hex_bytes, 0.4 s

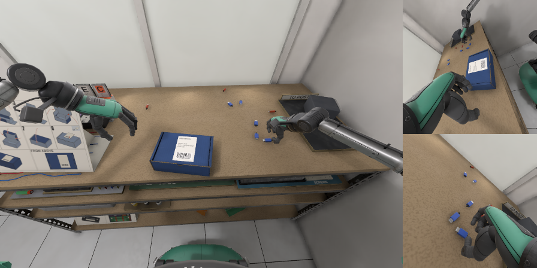R 309 484 435, 0 100 2, -7 -2 100, 17, tips 17 25 106, 17 69 108, 6 43 74, -10 40 66, -21 39 59. L -255 337 313, 0 100 0, -93 0 -37, 50, tips 15 -14 124, 21 -79 125, 4 -80 126, -13 -80 121, -27 -82 109. Base. Head 0 42. Camera 1335, 0 73 68, 100 0 0

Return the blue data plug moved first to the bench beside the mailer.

7FE7F09B77FF7FE8ABD2B800800800800800800800800800800800800800800800800800800800800800795800800800800800800800800800800800800800800800800800800800800
